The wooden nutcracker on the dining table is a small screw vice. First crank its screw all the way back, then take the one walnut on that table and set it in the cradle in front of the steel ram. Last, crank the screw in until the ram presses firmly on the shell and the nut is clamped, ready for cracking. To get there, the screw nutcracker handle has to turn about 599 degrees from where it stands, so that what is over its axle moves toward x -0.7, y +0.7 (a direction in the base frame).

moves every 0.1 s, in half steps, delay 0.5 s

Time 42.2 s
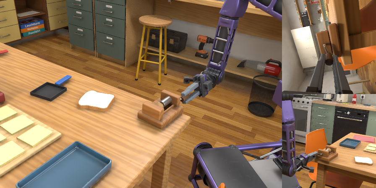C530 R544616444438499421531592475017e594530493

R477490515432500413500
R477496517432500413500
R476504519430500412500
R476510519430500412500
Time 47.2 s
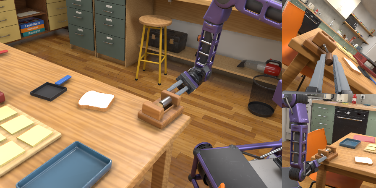C530 R533619453438499421435445552017e578535482

hold
hold
hold
R500500500500500500523
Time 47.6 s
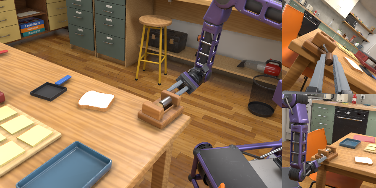C530 R533619453438499422433449554017e578535482

hold
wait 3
R508504507501500498500
R519506518501500498540
R532504535
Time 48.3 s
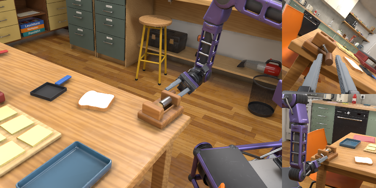C530 R533619453438499422433449554039e578535482

R540498547
R542490552
R541480551e534486523
R532478540e541482526
R524482528e537484522
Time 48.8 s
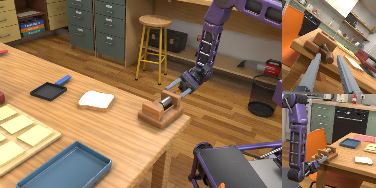C530 R535620455438499421432450554041e579535483

R511490515
R504496506
hold
hold
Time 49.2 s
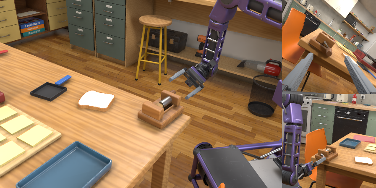C530 R543618466438500422432450554080e584535488

hold
hold
hold
hold
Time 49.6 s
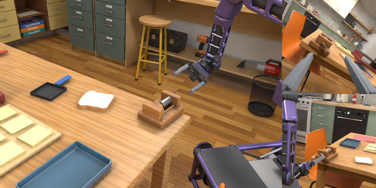C530 R547615470438499422432449554080e589533491

hold
hold
hold
hold
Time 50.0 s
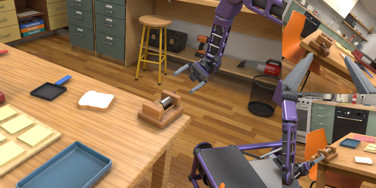C530 R547615470438499422432450554080e589532491

hold
hold
